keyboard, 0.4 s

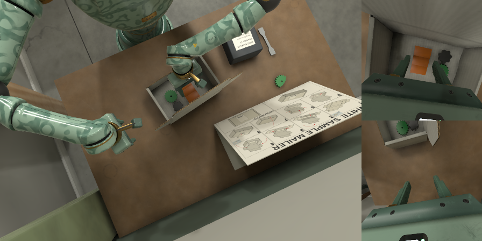R -170 870 44, 15 98 10, 56 0 -83, 59. L 40 1001 213, 19 94 -28, -84 0 -55, 58. Base. Camera 1051, 1 100 9, 100 -1 0

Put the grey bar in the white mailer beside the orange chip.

L> d36 r54 w27 i1 j1
